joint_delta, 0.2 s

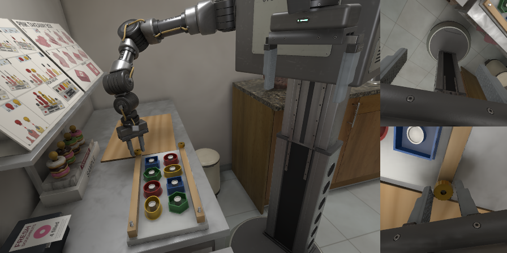R joints 83 53 -121 98 -54 -9 -139, 447 -419 67, 0 0 -100, 100 3 0, 36. L joints 139 17 -115 143 -48 22 -146, 321 138 396, 0 0 -100, 0 -100 0, 110. Torso joints 894. Base. Camera 681 302 506, -52 -73 -44, -79 61 -8

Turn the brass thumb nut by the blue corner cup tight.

R500500500499500500499464 B500500500
